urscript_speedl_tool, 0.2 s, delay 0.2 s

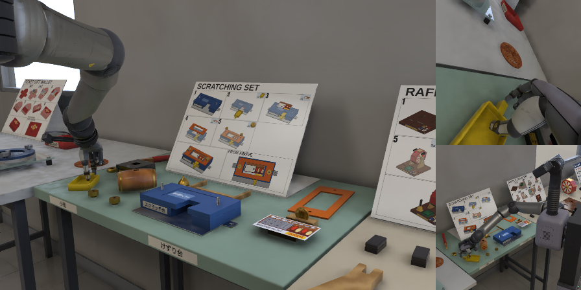R -367 296 1050, 0 100 0, 0 0 100, 28, tips 12 11 104, 13 67 105, 5 37 62, -8 34 55. Base. Camera 315, 0 20 98, 100 2 0

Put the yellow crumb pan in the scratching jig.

speedl(in_tool([0.000, 0.000, 0.000, 0.00, 0.00, 0.00]), a=5)
rq_move(192)
set_thumb([0.001, 0.031, 0.000])
set_index([0.000, -0.026, 0.000])
set_middle([0.000, 0.000, 0.000])
set_ring([0.000, 0.000, 0.000])
set_base([0.000, 0.000, 0.00])
